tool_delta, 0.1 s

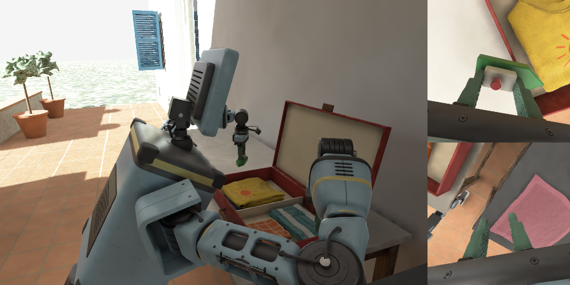R 279 439 603, 1 100 0, 92 -1 -40, 30. L 131 515 1342, 1 100 1, -36 2 -93, 45. Base. Camera 1480, -1 31 95, 100 3 0

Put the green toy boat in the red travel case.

R500500500 L524542496500500510496 B500500500
